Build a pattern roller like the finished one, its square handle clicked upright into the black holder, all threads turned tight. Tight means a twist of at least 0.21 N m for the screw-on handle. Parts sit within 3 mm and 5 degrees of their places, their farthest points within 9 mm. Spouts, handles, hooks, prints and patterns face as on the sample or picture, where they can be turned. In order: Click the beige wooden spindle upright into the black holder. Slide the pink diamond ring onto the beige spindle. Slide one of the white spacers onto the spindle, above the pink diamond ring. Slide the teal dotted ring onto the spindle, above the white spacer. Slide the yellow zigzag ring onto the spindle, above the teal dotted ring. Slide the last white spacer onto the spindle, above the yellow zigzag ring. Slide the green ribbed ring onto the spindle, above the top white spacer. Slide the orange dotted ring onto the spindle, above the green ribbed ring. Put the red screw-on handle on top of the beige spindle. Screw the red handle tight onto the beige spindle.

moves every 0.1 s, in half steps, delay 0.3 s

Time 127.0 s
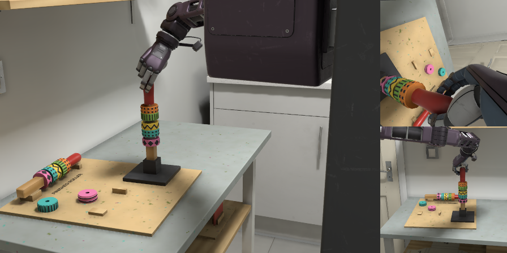C517 R469568568458583538468526409030t512517605i520561605m506559606r492534556l482533551e533510523

R500498496500510498500i499493499m500495498r500500498l501500498
R497498494499548494500r500500498l501500498e536482507
R495496494495586490500t501512497m500495498r500500498l500500498
R493496493491608489500t501513497r500500498l500500498
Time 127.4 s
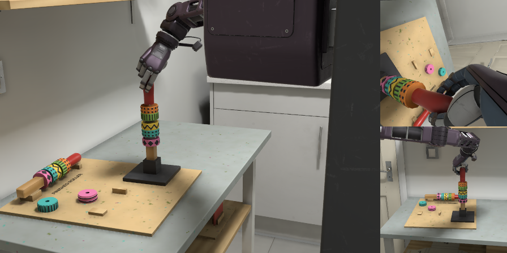C517 R469568568458583538468526409027t513519604i520560605m505557605r492534553l483533549e533510523

R492496495489612491500t501515497i499492498m500494498r500500498l500500498
R490496497485612493500t501516496i499491498m500493498r500500498
R492496499480614494500r499500498l500500498e470476501
R492496501476618498500r499500498l500501498e460480499
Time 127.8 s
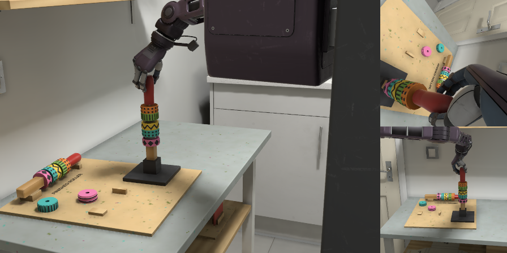C517 R469568568486586549431527433026t512519604i520560605m505557605r492534551l483533547e540506524

R494496503476620502500t503517496r500501498e458486496
R498496504475618506500
R500496504473620510500
R502496504475620516500e472494496
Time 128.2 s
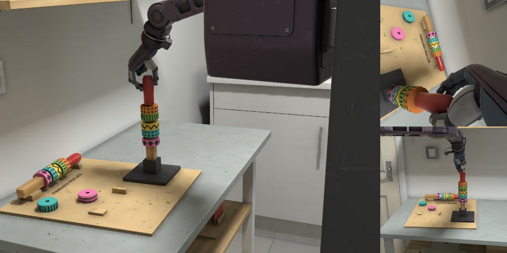C517 R469568568526592528403525507026t511519604i520559605m505557605r492534548l482533544e535501525

R504498502478616520500
R506498501484616527500r499501499l500501499
R508498499487618529500
R508498495491618531500
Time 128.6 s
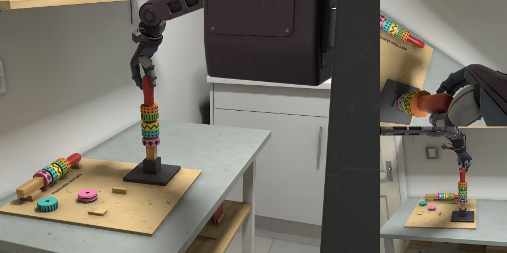C517 R469568569524596488435525572026t511519604i520558605m505557605r492535548l482534543e529500524

R507500493497618532500e514498503
R505500490503616530500e508494501
R503500488508618527500t506517496r500501500
R501500488512618523500
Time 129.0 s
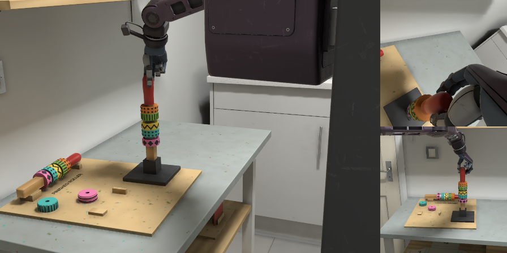C517 R469568569492596475493525597026t510520604i520558605m505558605r491535547l482535543e531500524

R499502488516616519500e455504492
R497500492513584513500
R496500496
R496500498500510502500
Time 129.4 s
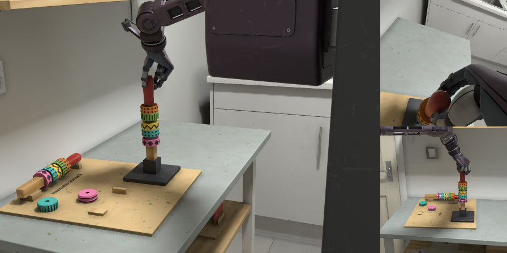C517 R470568568461592505568525569025t511520604i520558605m505558605r491536547l482535543e531500524

R498500500
hold
R496500500500500500500t504510498i499495499m500494499
Rt501502500i500499500m500499500
